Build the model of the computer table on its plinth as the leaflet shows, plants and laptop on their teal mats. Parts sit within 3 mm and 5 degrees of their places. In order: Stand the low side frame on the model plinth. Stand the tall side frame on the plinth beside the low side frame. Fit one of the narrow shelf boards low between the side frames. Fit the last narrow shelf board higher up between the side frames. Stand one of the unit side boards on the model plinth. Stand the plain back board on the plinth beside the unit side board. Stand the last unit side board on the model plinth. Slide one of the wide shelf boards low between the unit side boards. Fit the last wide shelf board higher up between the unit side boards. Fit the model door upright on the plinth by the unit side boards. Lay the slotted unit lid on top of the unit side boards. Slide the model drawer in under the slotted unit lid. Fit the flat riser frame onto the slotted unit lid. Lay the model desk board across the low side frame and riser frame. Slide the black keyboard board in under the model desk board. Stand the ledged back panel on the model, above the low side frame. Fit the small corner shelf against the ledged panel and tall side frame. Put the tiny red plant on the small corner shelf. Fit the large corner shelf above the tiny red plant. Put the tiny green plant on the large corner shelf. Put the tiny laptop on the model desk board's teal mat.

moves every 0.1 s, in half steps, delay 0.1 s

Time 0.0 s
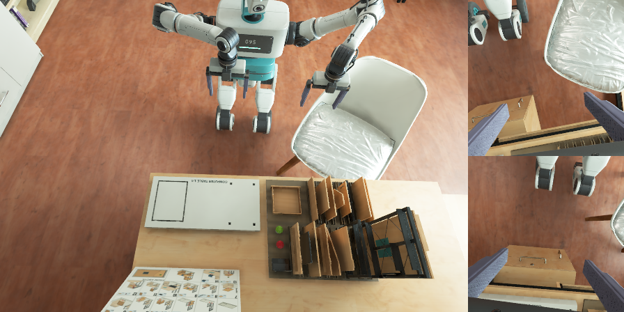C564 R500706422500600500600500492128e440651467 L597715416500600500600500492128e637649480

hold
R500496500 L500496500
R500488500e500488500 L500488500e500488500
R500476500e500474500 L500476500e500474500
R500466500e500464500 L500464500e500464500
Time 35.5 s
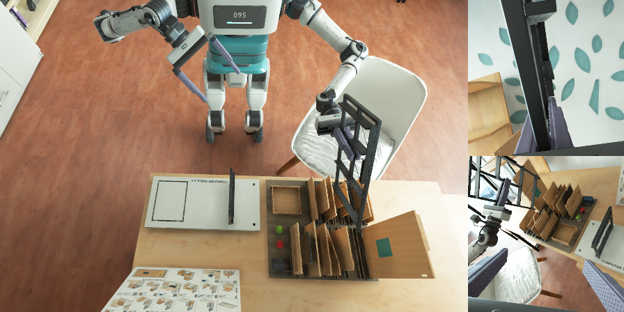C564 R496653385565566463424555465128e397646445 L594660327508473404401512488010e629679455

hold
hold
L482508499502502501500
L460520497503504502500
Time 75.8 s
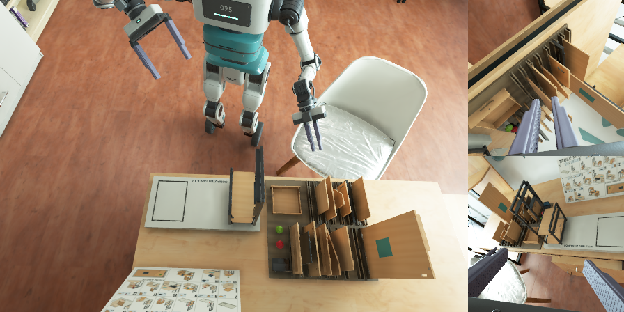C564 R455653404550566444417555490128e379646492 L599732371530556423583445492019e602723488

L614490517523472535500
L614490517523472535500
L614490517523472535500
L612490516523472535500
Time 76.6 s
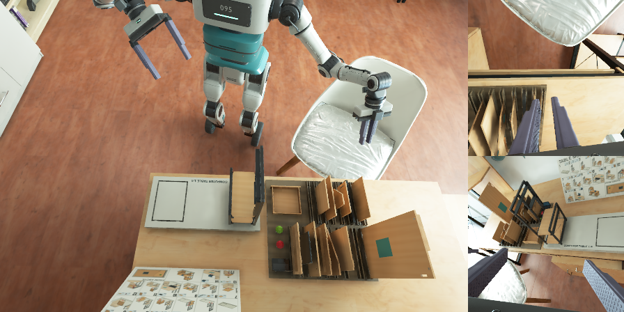C564 R455653404550566444417555490128e379646492 L646728378514589457598493518019e618706466

L535498507508490510500
L515500502
hold
hold
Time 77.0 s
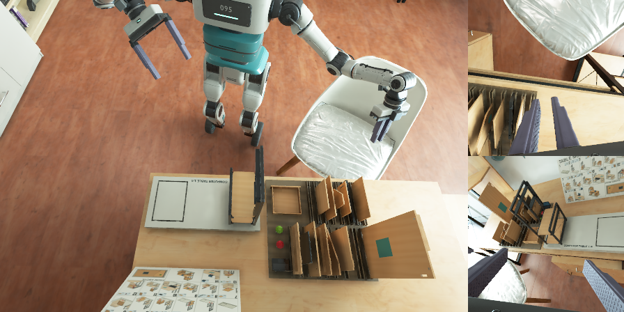C564 R455653404550566444417555490128e379646492 L658726380506594466596504528019e621698461

hold
hold
B501500499
B507500493
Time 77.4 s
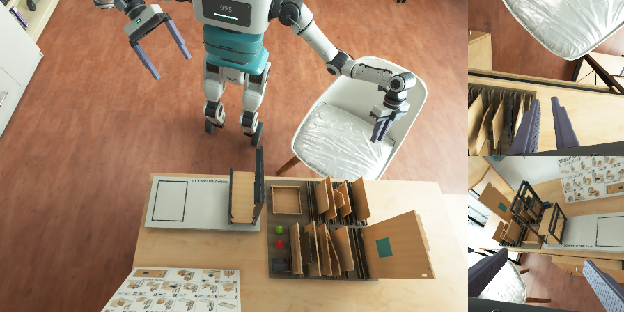C564 R455653404550566444417555490128e379646492 L658726380507594466596503528019e621698462

B519500482
B532499468
R494504494 L494502494 B543498456
B552498448
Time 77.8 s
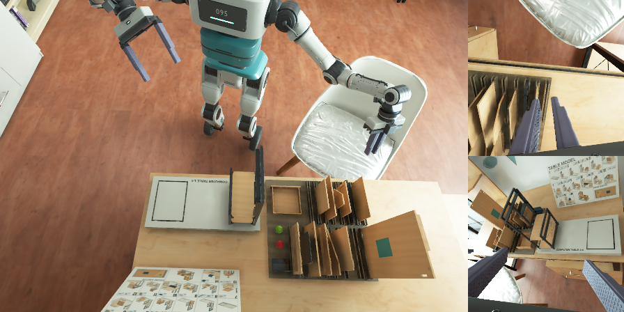C564 R443653399546566441416554496128e375646492 L644727360504594466598503521019e615698448

L497498498 B558497442
B561497439
B560496439
R499500502 B557497442
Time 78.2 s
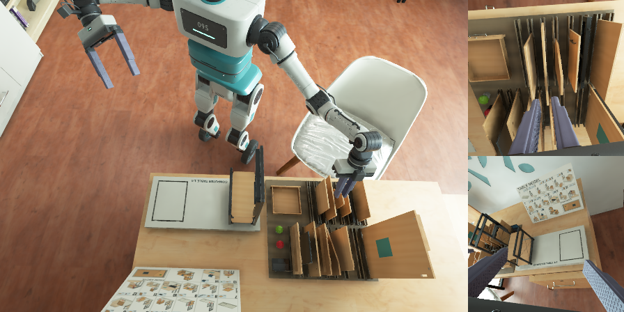C564 R412653389534566433417555512128e363646492 L602727314498594466600503503019e591698407

B551497448
B542498456
B531499467
R503498502 L503498502 B519499480
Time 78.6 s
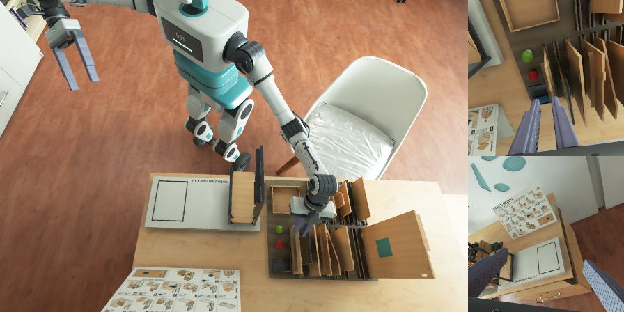C564 R384653385524566429420555524128e351646495 L561727282494594467599502488019e563698374

L505500503
R504498500 L505500503
hold
hold
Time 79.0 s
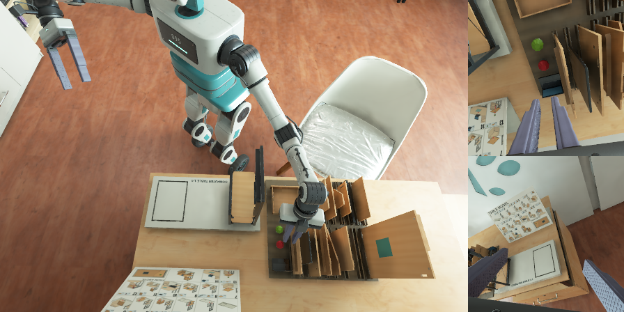C564 R381653386522566428420555526128e348646496 L555726279492594466599503485019e556698368

L498500499
hold
hold
hold
L503500499
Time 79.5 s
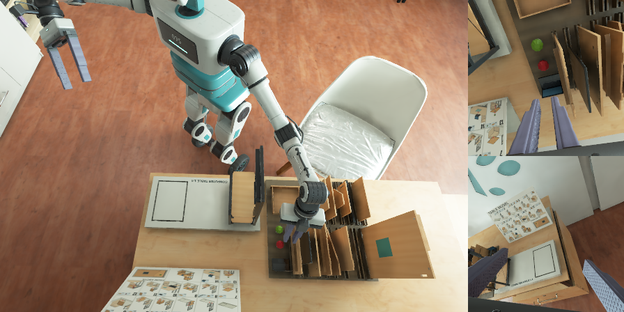C564 R381653385522566428420555526128e349646496 L555726279492594466599503485019e556698368

L512502500503496499500
L523504500505492499500
L536508498508488495500
L546510497510486494500
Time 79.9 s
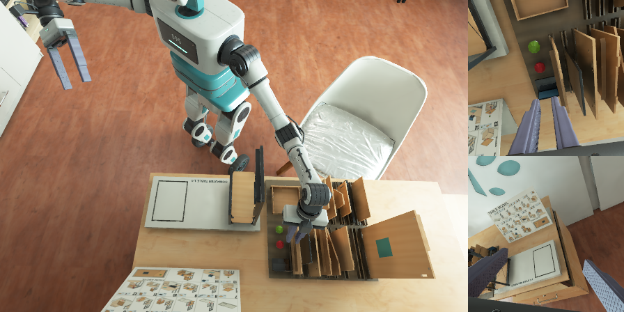C564 R381653385522566428420555526128e349646496 L558727279494595468599503488019e557697367

L540508499509488496500
L529504499507492497500
L514502499
hold
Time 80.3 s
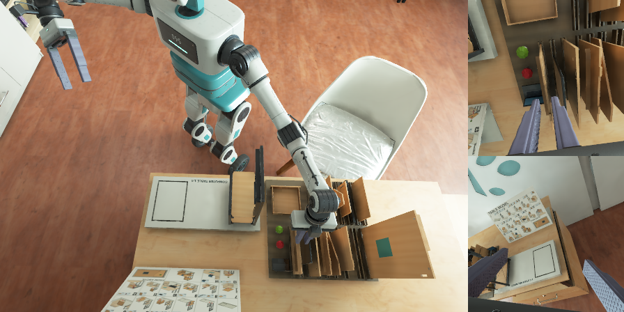C564 R381653385522566428420555526128e349646496 L566728278499597474600500497019e558692365

L500500500
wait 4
L501500503
hold
hold
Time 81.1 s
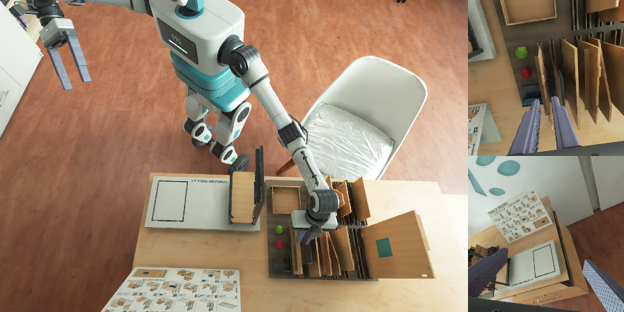C564 R381653385522566428420555526128e349646496 L567728278500597474600500497019e558692365

hold
L499514495
L499530490
L499544486
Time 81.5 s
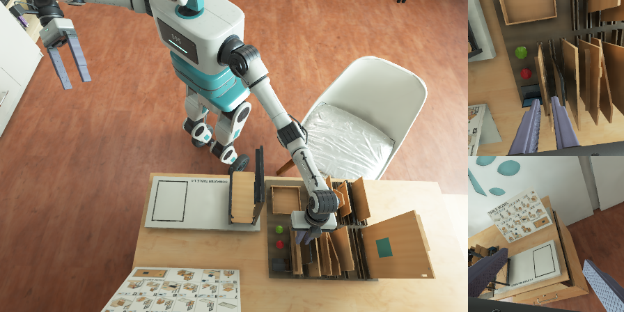C564 R381653385522566428420555526128e349646496 L567731278500597474600500497019e558692365

L500552484497498501500
L499548486
L500540488
L500526493500500500500
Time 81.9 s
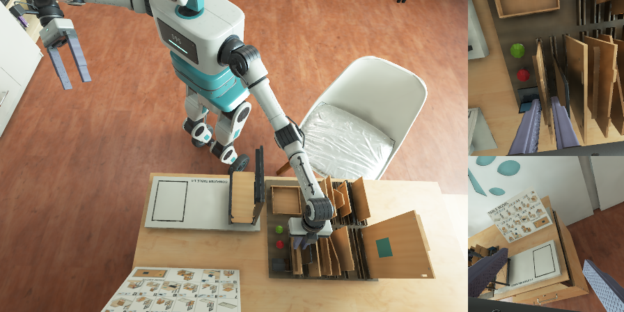C564 R381653385522566428420555526128e349646496 L567741275499596474600500498019e556694365

L499514497
hold
hold
L501500498500500500481
hold
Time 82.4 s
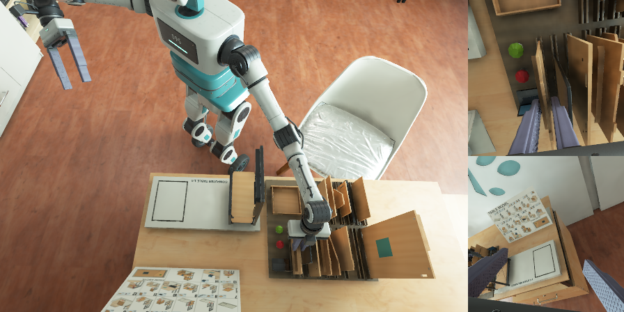C564 R381653385522566428420555526128e349646496 L567744274499596474600500498019e555695364

hold
hold
hold
hold
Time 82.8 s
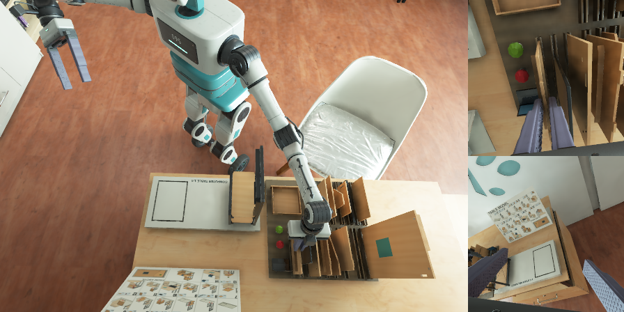C564 R381653385522566428420555526128e349646496 L567744274499597474600500498011e555694364

hold
hold
L500486500
L500470500
L500448500
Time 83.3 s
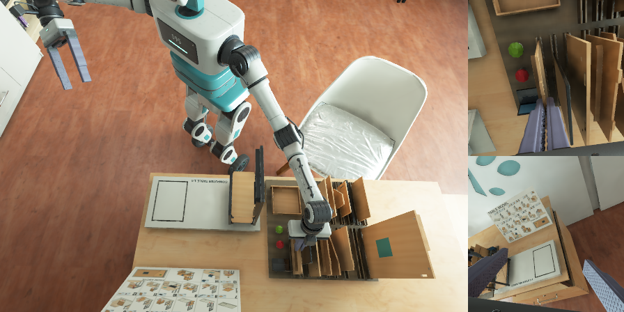C564 R381653385522566428420555526128e349646496 L567742274499597474600500498004e555694364

L498432499497502501500
L496418495493506503500
L493410491488512504500
L490402482480522509500
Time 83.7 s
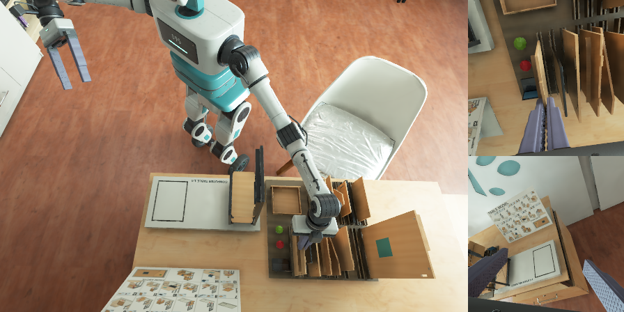C564 R381653385522566428420555526128e349646496 L566726273497595470600501495004e557690362

L486398477474530512500
L485394479473532510500
L484398488478534501500
L485404502488534486500
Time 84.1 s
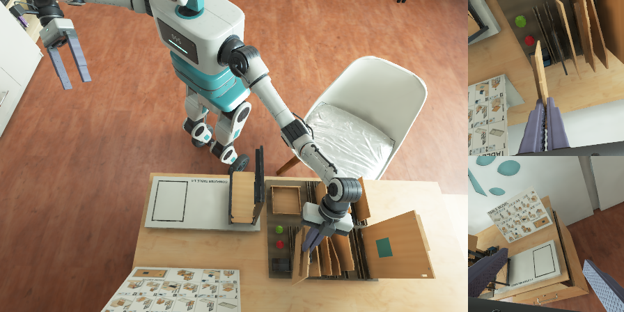C564 R381653385522566428420555526128e349646496 L563703269482588456596505472004e559684362

L486412515499532471500
L487418522506530462500
L491428527510526460500e536396510
L495446525510520468500e539398524
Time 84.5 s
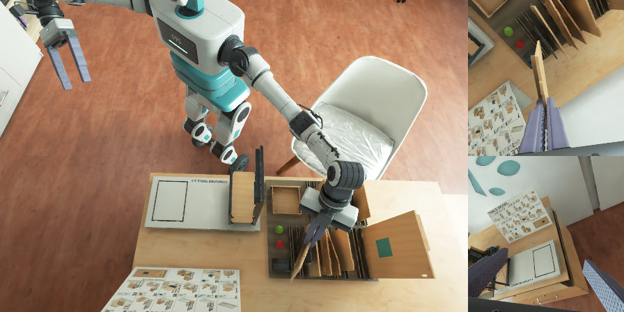C564 R381653385522566428420555526128e349646496 L560684272493591460585484449004e564669360

L497466517507512481500e526414523
L499484506503506490500e512452514
L499496502
hold
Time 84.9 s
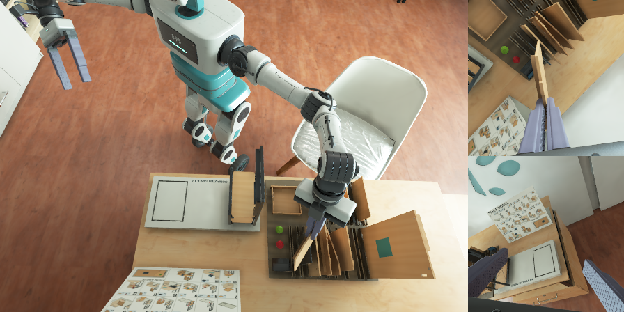C564 R381653385522566428420555526128e349646496 L560678276503593464577475442004e570651365

hold
B500500499
B500500493
B500500480
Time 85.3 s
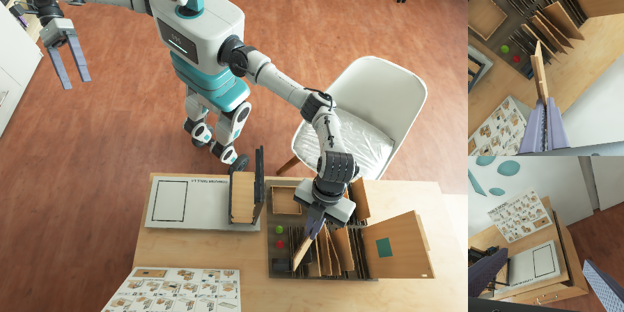C564 R381653385522566428420555526128e349646496 L559678276503593464577475441004e569652364

L498500499 B500500465
R496500502 L496498500 B500500452
B500500443
L498498499 B500500435
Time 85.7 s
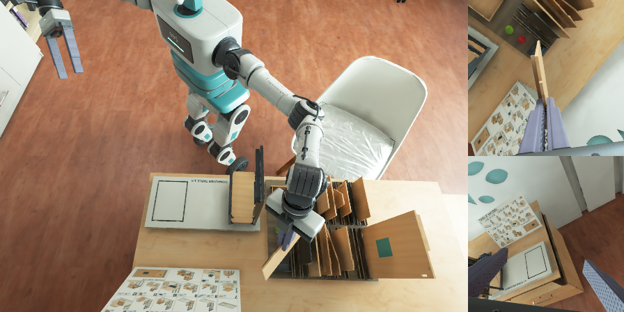C564 R371653398513566426424555536128e352646509 L535678267499593464569475433004e559651356

L498498499 B500500431
R499500502 L498498499 B500500429
L498498499 B500500431
B500500436
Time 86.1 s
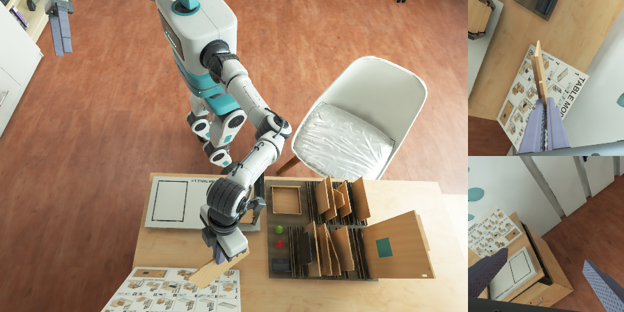C564 R358653423497566425434555551128e363646535 L490678259491593465553475419004e533650342

B500500444
B500500454
R501500498 L503498499 B500500466
B500500480
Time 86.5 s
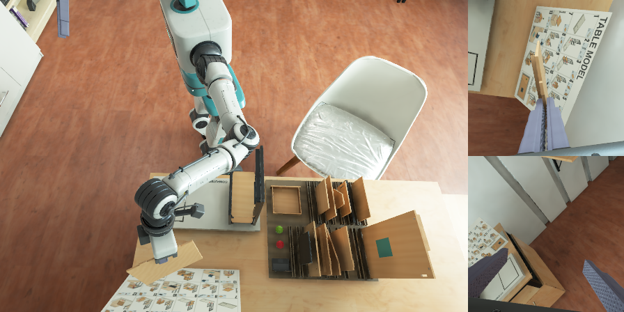C564 R352653443485566426443555561128e377646554 L456678260486593467540475412004e510650334

L503500499
R502500497 L504500498
hold
hold
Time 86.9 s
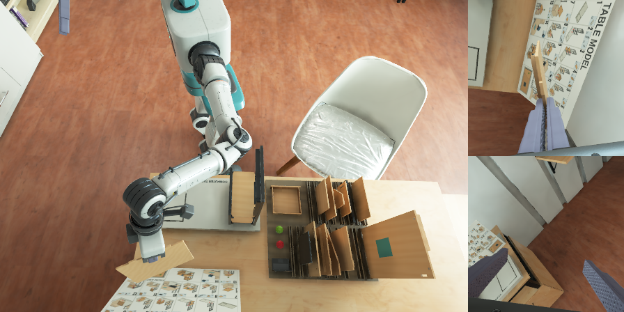C564 R352653445483566427444555562128e380646558 L452678261484593467538475411004e505651333

hold
L492508509501510498500
L482520522503522495500
L471534536507536492500
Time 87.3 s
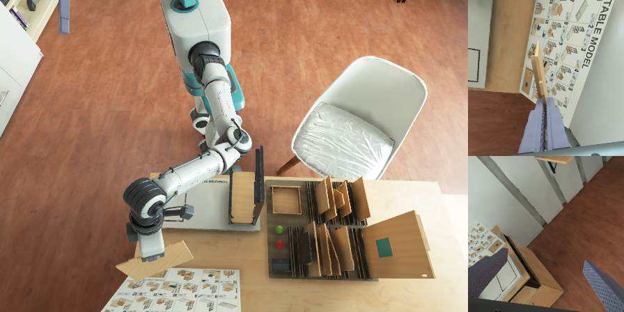C564 R352653445483566427444555562128e380646557 L451679262484594469532475409004e505652333

L464544548509548489500
L460552555510554487500
L457554560511558486500e509474505
L458554563512560488500e509462505
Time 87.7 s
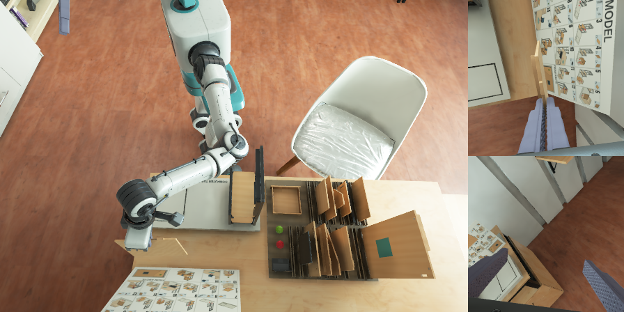C564 R352653445483566427444555562128e380646557 L442690273483597482494480402004e503657332

L461554565511560490500
L463556566510560494500
L468558569511558497500
L470558573510558499500
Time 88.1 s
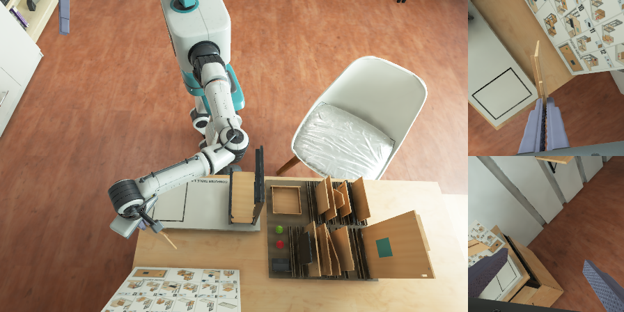C564 R352653445483566427444555562128e380646557 L434702288485599497450490414004e504652332

L472558574512560500500e496486500
L472558574512560500500
L473556572510558499500
L473556572510558499500
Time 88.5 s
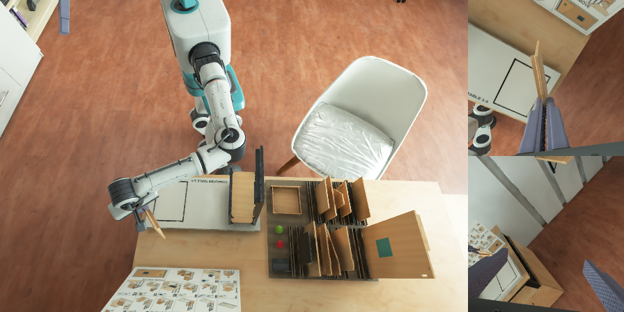C564 R352653445483566427444555562128e380646557 L429714302487599510420496441004e503651332

L474558571512558500500
L474554566512554500500
L477548561509550501500
L483536548506538501500
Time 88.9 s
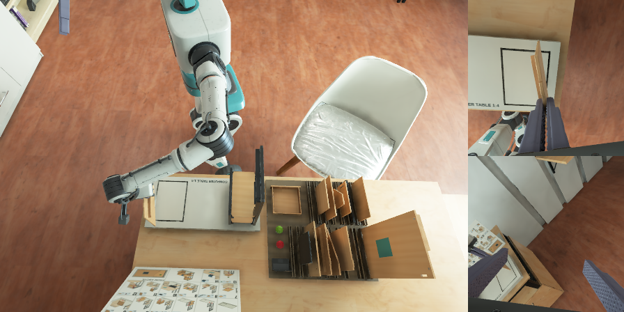C564 R352653445483566427444555562128e380646557 L423727318496597523402500481004e493642332

L488524532504526500500
L494512515502514501500
hold
hold
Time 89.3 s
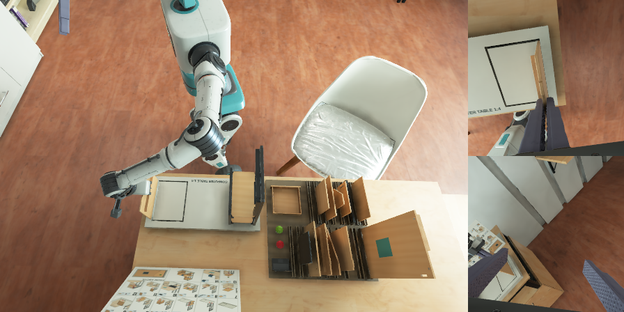C564 R352653445483566427444555562128e380646557 L420733326501597526400500503004e486640332

hold
hold
L498498499
hold
hold
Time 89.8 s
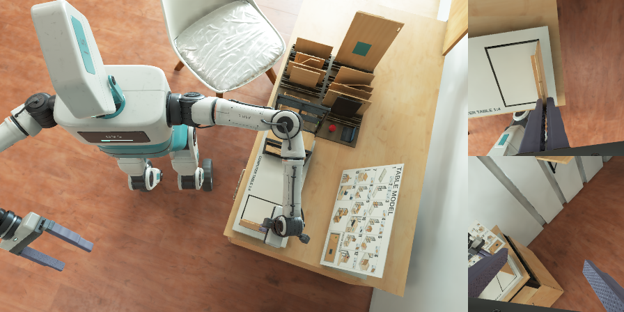C572 R387747259564566462424555466128e289741319 L521827287475597508467500406004e536735351

hold
L502500500
L502502500
L500506500
L500508500
L500510502
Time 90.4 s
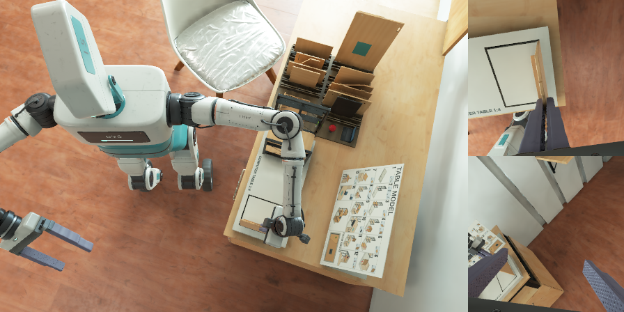C572 R387747259564566462424555466128e289741319 L522828287475597508467500406004e536735351

L500510502
L501510502502500500500
L500510500
L500510500
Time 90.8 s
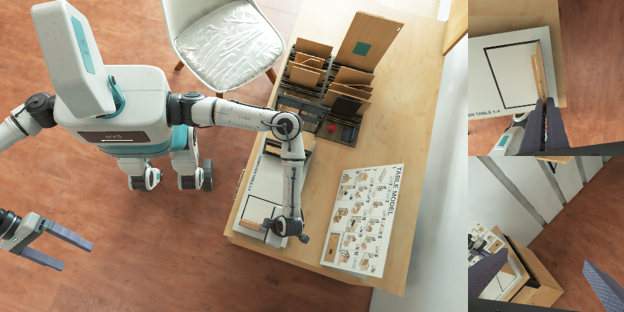C572 R387747259564566462424555466128e289741319 L522830287475596509467500406004e535735350

L500508500
L500508500
L500510500
L500510500
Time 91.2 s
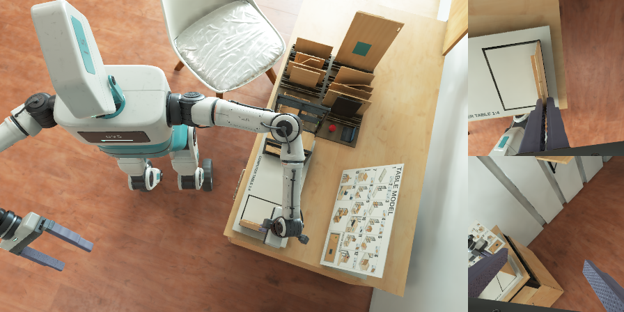C572 R387747259564566462424555466128e289741319 L521832287475596509467500406004e535736349

L502514500
L502510500
L500508500
L500508500
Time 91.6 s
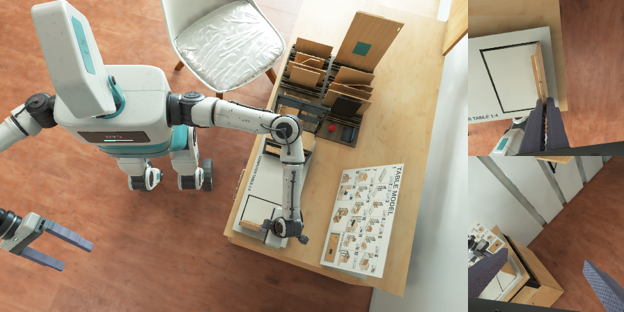C572 R387747259564566462424555466128e289741319 L522835287475596509467500406004e535736349

L500510500
L500508500
L500506500
hold
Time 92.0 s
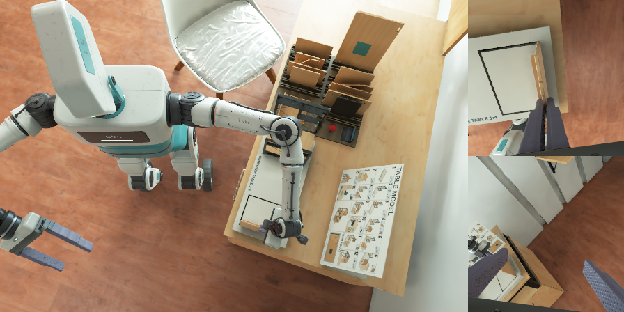C572 R387747259564566462424555466128e289741319 L522837287475596509467500406004e535737348

hold
L502500500
hold
hold
L500500500500500500510
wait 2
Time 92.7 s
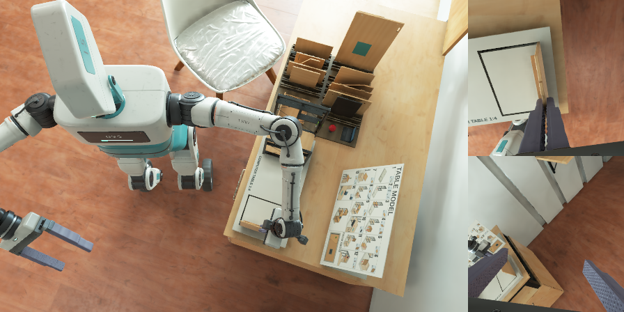C572 R387747259564566462424555466128e289741319 L522837287475596509467500406004e535737348

hold
hold
hold
L502494500
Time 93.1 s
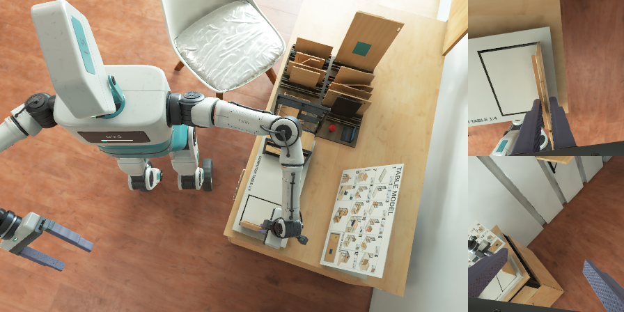C572 R387747259564566462424555466128e289741319 L522837287475596509467500406014e535737347

L504480499
L509460496
L515442495500498500500
L520434494502490500505
